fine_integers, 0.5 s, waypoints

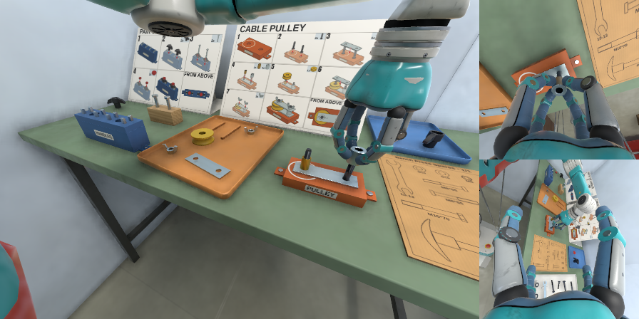R 297 -252 317, 24 88 -40, 97 -24 4, 126, tips 0 -73 123, 72 0 123, 0 72 123, -72 0 123. L 447 35 79, 1 0 -100, 51 -86 0, 17, tips 0 15 123, 15 0 123, 0 -15 123, -15 0 123. Base. Head 35 34. Camera 149 51 223, 68 48 -56, 57 -82 0
29740,-25222,31689,-17117,-13796,-11574,12610,0,-7256,12322,7236,0,12329,0,7236,12328,-7237,0,12328,44690,3489,7854,30295,8237,161,1654,0,1544,12312,1529,0,12306,0,-1450,12319,-1475,0,12301,0,0,0,6112,5956

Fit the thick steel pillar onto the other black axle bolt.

29752,-25291,31677,-17116,-13801,-11581,12610,0,-7253,12323,7235,0,12329,0,7235,12329,-7235,0,12329,44692,3484,6355,30412,8249,-14,276,0,648,11904,234,0,11697,0,-60,11623,-289,0,11689,-22,2,1,6107,5955
